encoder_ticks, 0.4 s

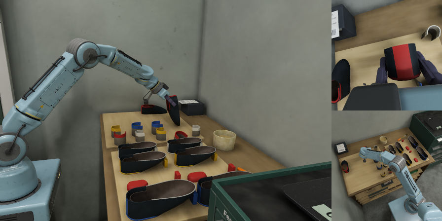R joints -19 38 13 78 -65 40 56, 718 258 137, 71 -3 -70, -3 -100 1, 54. Torso joints 345. Camera 357 -820 416, 29 92 -28, 96 -29 3
1828,2476,2192,2939,1305,2508,2685,54,345

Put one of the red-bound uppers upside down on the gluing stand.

1898,2535,2311,2888,1476,2743,2400,51,345
